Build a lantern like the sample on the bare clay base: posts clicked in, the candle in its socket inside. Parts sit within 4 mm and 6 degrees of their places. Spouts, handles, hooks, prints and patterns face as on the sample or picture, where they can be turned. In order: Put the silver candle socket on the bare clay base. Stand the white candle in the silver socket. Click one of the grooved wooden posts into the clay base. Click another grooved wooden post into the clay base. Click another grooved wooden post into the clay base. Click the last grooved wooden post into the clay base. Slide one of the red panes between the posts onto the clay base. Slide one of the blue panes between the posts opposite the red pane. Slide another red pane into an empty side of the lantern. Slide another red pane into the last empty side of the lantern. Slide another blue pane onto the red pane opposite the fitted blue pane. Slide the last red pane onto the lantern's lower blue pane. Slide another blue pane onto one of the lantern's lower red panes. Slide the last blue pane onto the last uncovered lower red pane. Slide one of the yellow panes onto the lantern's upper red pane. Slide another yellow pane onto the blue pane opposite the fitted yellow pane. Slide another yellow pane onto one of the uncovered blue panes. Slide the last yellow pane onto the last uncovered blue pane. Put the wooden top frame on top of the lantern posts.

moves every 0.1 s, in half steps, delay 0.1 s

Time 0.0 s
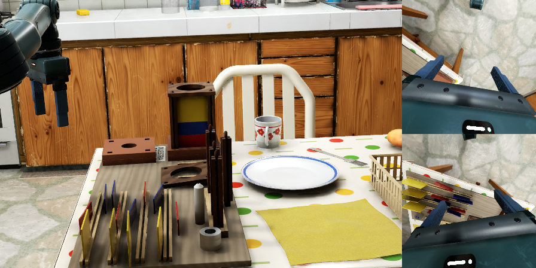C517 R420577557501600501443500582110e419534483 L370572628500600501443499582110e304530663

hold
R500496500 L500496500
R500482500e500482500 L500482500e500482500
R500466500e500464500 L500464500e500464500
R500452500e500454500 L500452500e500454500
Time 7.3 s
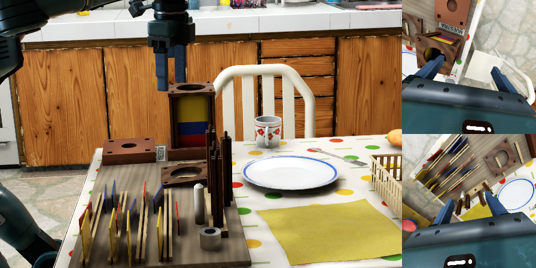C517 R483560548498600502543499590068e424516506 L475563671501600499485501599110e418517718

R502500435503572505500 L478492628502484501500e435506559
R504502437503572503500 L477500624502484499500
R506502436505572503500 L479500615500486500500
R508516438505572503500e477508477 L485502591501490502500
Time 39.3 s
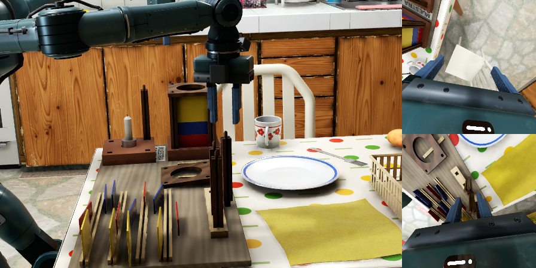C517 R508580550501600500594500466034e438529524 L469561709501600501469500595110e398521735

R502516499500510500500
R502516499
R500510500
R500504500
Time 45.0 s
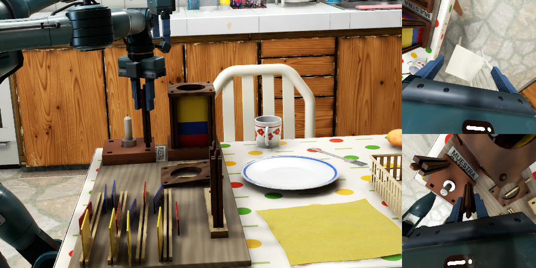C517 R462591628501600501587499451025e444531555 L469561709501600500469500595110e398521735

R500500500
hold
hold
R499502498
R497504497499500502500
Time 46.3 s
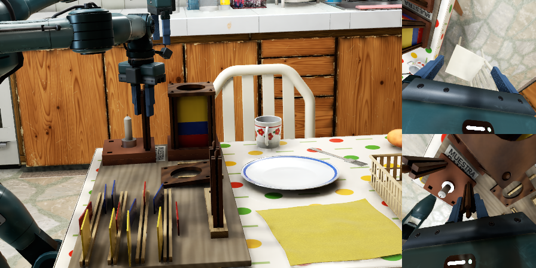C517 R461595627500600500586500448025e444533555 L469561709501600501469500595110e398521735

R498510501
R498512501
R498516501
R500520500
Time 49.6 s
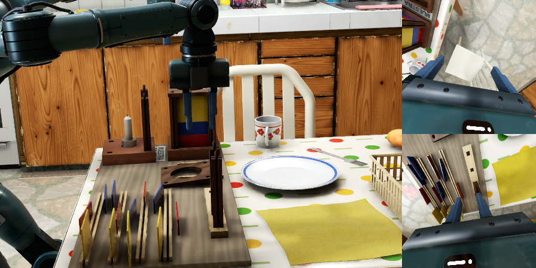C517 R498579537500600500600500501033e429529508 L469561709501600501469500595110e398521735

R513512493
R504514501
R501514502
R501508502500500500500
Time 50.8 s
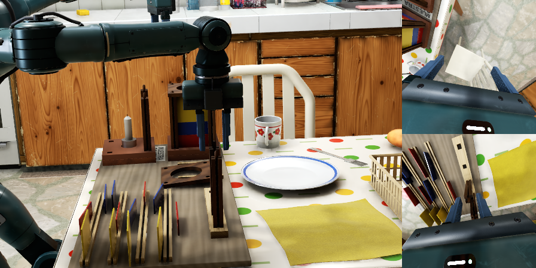C517 R502590533501600500600499501033e431533510 L469561709501600500469500595110e398521735

R500552500
R500532500
R500516500500500500467
R500506500
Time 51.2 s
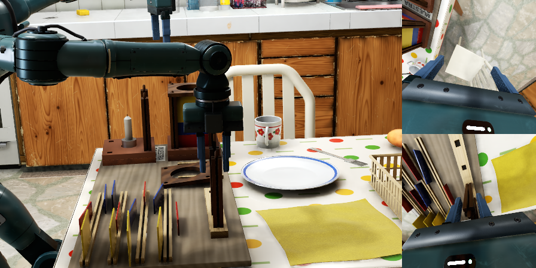C517 R502599533501600500600499501033e431538511 L469561709501600501469500595110e398521735

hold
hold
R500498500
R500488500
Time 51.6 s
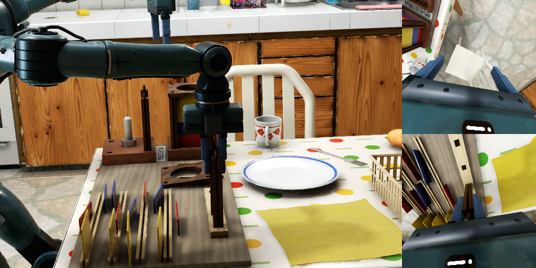C517 R502600533501600500600499501018e431538511 L469561709501600501469500595110e398521735

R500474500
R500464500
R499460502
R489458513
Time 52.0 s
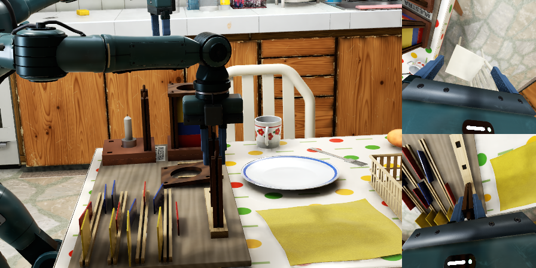C517 R502594533501600500600499501019e431536510 L469561709501600501469500595110e398521735

R477460529
R455464557e488474485
R437472583500498500500
R426484596
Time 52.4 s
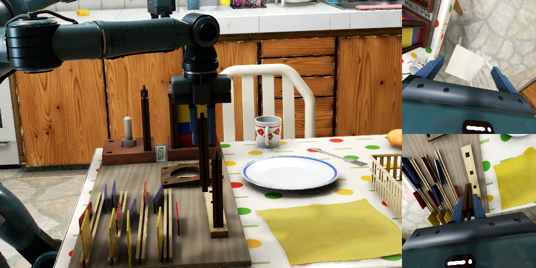C517 R495586542501600499600499501018e429532508 L469561709501600501469500595110e398521735

R423494601
R422500603502498501500
R422502605
R425502607501498502500
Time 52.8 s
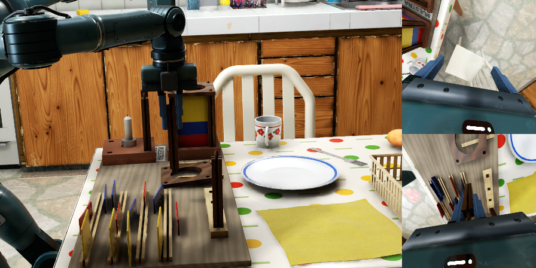C517 R480585563502600500600498503018e428530507 L469561709501600500469500595110e398521735

R427500608501498502500
R430500610501496502500
R430500610
R432500609502498499500e533490572
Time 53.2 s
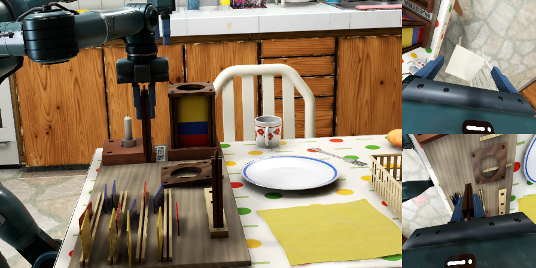C517 R464585587501600500600499505018e434530516 L469561709501600501469500595110e398521735

R434500611502498499500
R439500613
R441500615500498500500
R444500616
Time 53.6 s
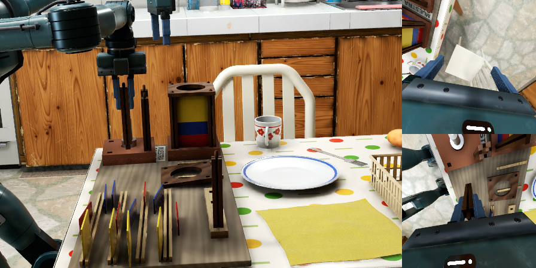C517 R451585611501600500600499506018e441528533 L469561709501600501469500595110e398521735

R446500616502498499500
R453500618502498501500
R459500618
R468502606500498500500
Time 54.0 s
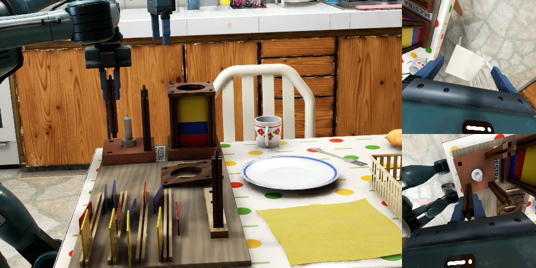C517 R440585636500600501600500507018e444528557 L469561709501600501469500595110e398521735

R477506585
R489520551502498499500
R497532521502498499500
R501528504
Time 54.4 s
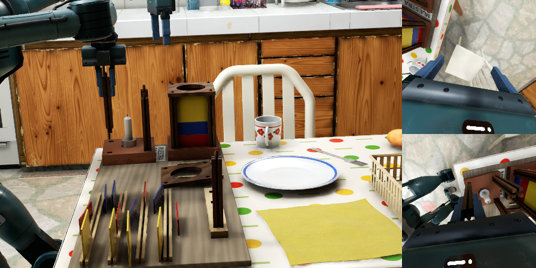C517 R435588651500600501600500509018e441530576 L469561709501600501469500595110e398521735

R502516499
hold
hold
hold
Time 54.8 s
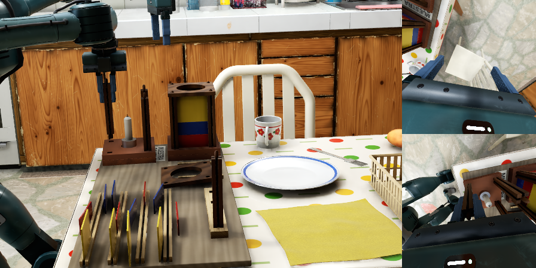C517 R436591651501600501600499509018e441532576 L469561709501600501469500595110e398521735

R501500498
R502500493
R501502489
R500506494
R499510498
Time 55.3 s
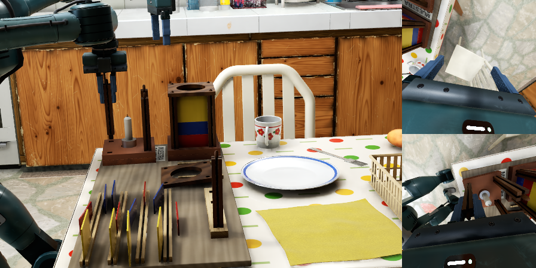C517 R436591650501600501600499509018e441532575 L469561709501600500469500595110e398521735

R500512500
R500512500
R500512500
R500512500
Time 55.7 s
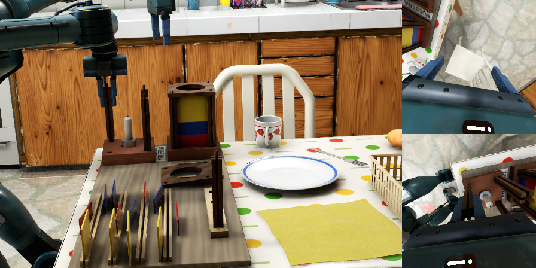C517 R436594650501600501600499509018e441533575 L469561709501600500469500595110e398521735

R500512500
R500512500
R500510500
R500512500
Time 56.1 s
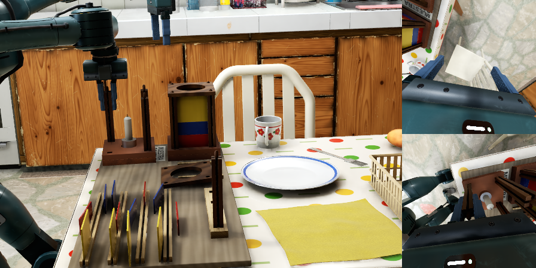C517 R436596650501600501600499509018e441534575 L469561709501600501469500595110e398521735

R500516500
R500520500
R502524499500500500500
R502500501
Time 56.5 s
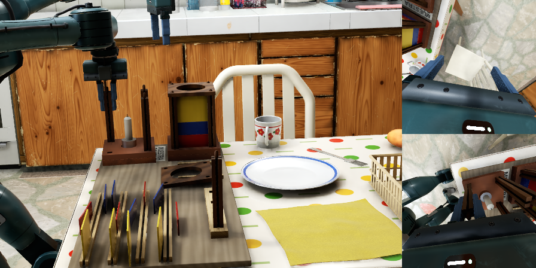C517 R436596650501600500600499509018e441534575 L469561708501600501469500595110e398521735

R502500499
hold
hold
hold
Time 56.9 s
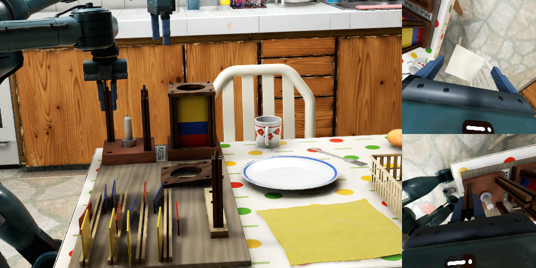C517 R436596650500600500600500509018e441534575 L469561709501600500469500595110e398521735

hold
R500498500
hold
R500496500
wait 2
R500500500500498500513
R500498500
R500482500
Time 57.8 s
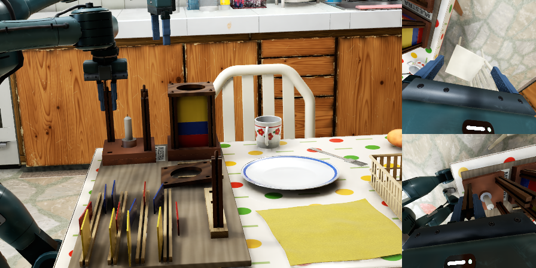C517 R436596650500600500600499509023e441534575 L469561709501600500469500595110e398521735

R500462500
R500444500
R499434498
R502434491
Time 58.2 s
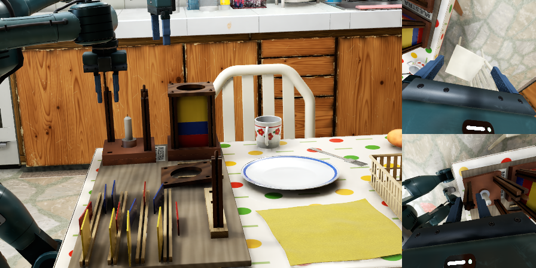C517 R436589650501600500600499510031e441531575 L469561709501600501469500595110e398521735

R509442479
R527464452500502500500
R544486422
R556498398
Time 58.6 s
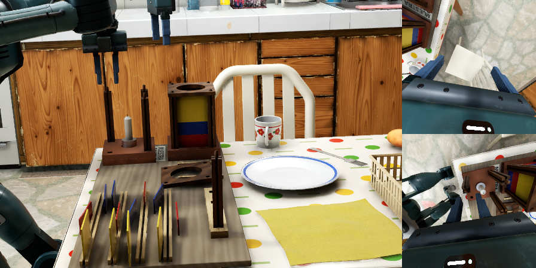C517 R438577645501600501600499509031e442525570 L469561709501600500469500595110e398521735

R560500389
R559500387
R559502387498502501500
R561502385
